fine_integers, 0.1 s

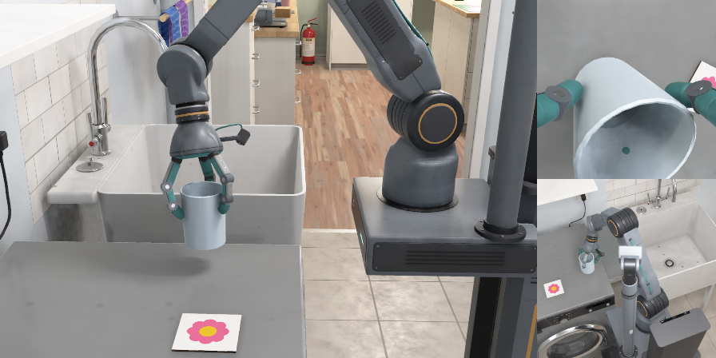R 474 193 117, -14 31 -94, 13 95 29, 72, tips 0 -47 146, 37 21 146, -38 22 146. Camera 329 1230 577, 3 -93 -36, -100 -3 0
47380,19296,11719,-1552,-29427,-4609,7249,0,-4671,14640,3687,2109,14581,-3780,2164,14635

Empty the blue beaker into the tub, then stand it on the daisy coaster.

47362,19292,11777,-1552,-29414,-4619,5803,0,-3135,14376,1794,1049,14060,-1706,1000,14062
